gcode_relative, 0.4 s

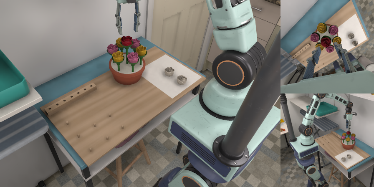R 532 -44 1066, 0 -1 -100, -37 -93 1, 57. Base. Camera -146 531 1586, 50 -49 -72, -67 -74 3

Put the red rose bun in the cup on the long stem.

G91 G1 X-49.6 Y0.2 Z33.4 A0.1 B0.2 C0.0 S99.7
